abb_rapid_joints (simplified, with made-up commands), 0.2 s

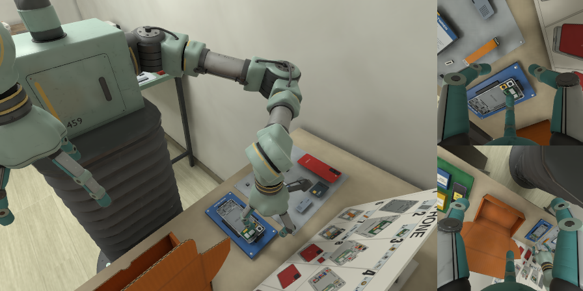R joints 151 27 -126 131 -66 71 145, 312 -120 299, 0 0 -100, 0 100 0, 142, tips 0 -82 147, 71 41 147, -71 41 147. L joints 76 40 -86 102 -142 109 25, 505 217 44, 5 8 -100, 100 -3 5, 73, tips 0 44 146, 39 -22 146, -39 -22 147. Torso joints 399. Base. Camera 684 -86 608, -57 48 -66, 67 75 -4
T_ROB_R: MoveAbsJ [150.6,26.5,-125.9,131.4,-65.8,70.9,145.4], v10, fine, tool0;
T_ROB_R: g_MoveTo 142.1;
T_ROB_R: Set_thumb [0.0,-81.8,146.7];
T_ROB_R: Set_index [70.7,40.8,146.7];
T_ROB_R: Set_middle [-70.7,40.8,146.7];
T_ROB_L: MoveAbsJ [76.2,39.9,-86.1,101.8,-141.8,109.4,25.4], v10, fine, tool0;
T_ROB_L: g_MoveTo 73.2;
T_ROB_L: Set_thumb [0.0,43.8,146.2];
T_ROB_L: Set_index [39.1,-22.4,146.3];
T_ROB_L: Set_middle [-38.8,-22.5,146.6];
Set_torso [398.9];
Set_base [0.0,0.0,0.0];

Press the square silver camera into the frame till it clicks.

T_ROB_L: MoveAbsJ [77.1,40.4,-87.5,100.5,-143.2,109.1,24.0], v100, fine, tool0;
T_ROB_L: g_MoveTo 73.5;
T_ROB_L: Set_thumb [0.0,43.9,146.1];
T_ROB_L: Set_index [39.1,-22.1,146.2];
T_ROB_L: Set_middle [-38.2,-22.1,146.8];
Set_base [0.1,-0.1,0.0];
